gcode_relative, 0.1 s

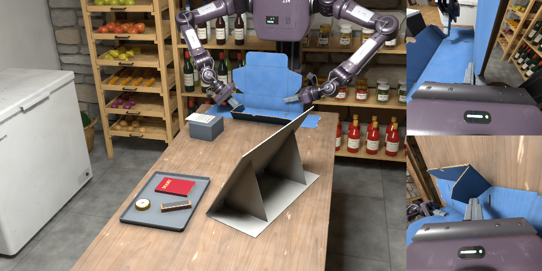R 465 -102 884, 2 72 -69, -2 -69 -72, 0. L 349 99 904, -1 -94 -34, -100 1 0, 3. Base. Camera 2254 530 1694, -81 -38 -45, -39 92 -6

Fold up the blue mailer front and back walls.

T1 G91 G1 X-11.3 Y-17.4 Z0.6 A1.0 B-0.4 C-0.1 S0.3
T2 G91 G1 X-0.1 Y-0.3 Z0.1 A0.0 B0.0 C0.0 S0.0
